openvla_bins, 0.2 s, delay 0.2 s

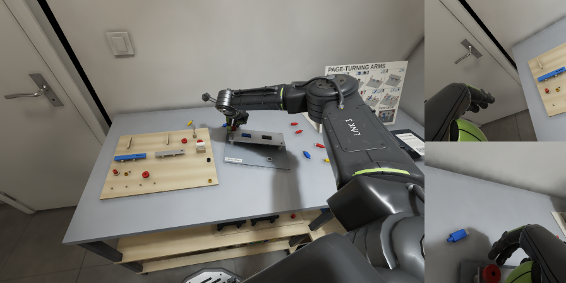R 96 -64 780, 0 70 71, 58 -58 57, 41, tips 15 19 124, 24 74 125, 7 75 125, -10 40 62, -22 40 56. L -390 37 239, 0 70 72, 39 66 -64, 96, tips 15 12 123, 21 -106 124, 4 -106 125, -13 -107 122, -28 -104 102. Base. Head -23 46. Camera 573, 0 -70 -72

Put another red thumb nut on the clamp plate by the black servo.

110 131 114 128 116 116 103 128 129 128 128 128 128 128 127 128 128 128 129 128 128 129 128 128 128 128 128 128 255 128 128 128 128 128 128 128 128 128 128 128 128 128 128 128 128 128 128 128 128
